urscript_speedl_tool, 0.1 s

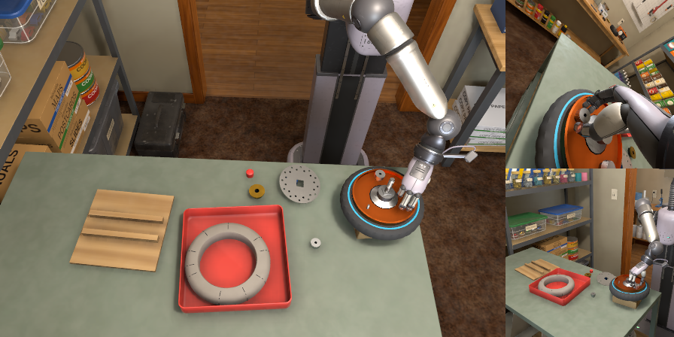R 378 862 520, 0 100 0, -55 0 -83, 28, tips 12 19 104, 20 59 106, 5 59 105, -8 34 51. Base. Camera 984, 0 81 58, 100 0 0

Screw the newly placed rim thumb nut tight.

speedl(in_tool([0.000, 0.000, 0.000, 0.00, 0.00, 0.00]), a=5)
rq_move(175)
set_thumb([0.006, 0.027, -0.001])
set_index([-0.002, -0.032, 0.000])
set_middle([0.000, -0.021, 0.000])
set_ring([0.000, 0.000, 0.000])
set_base([0.000, 0.000, 0.00])
